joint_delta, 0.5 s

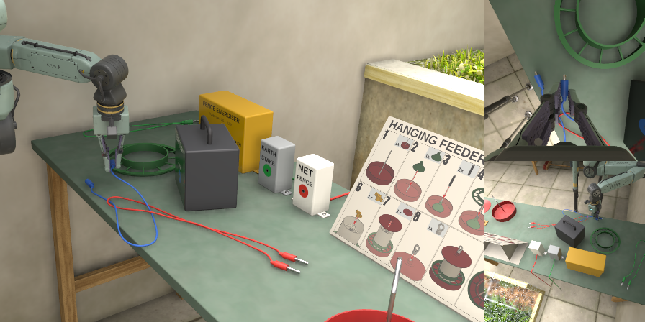R joints -72 102 83 139 -95 -91 -121, 564 37 855, 9 13 -99, 81 -59 0, 13. Torso joints 618. Base. Camera -262 -1076 1465, 70 58 -40, 65 -75 5

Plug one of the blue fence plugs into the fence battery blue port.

R531477447500484508883487 B500500500
